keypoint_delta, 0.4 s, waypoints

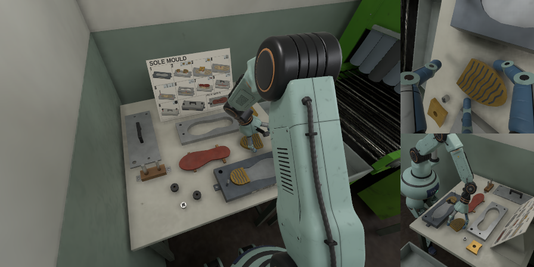R 262 639 516, 52 85 8, -84 53 -10, 108, tips 0 -62 147, 54 31 146, -54 31 147. Base. Head -19 50. Camera 1526, 0 76 65, 100 0 0

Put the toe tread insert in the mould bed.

R500510500504498499496502501t500500500i500500500m500500500 B500500500
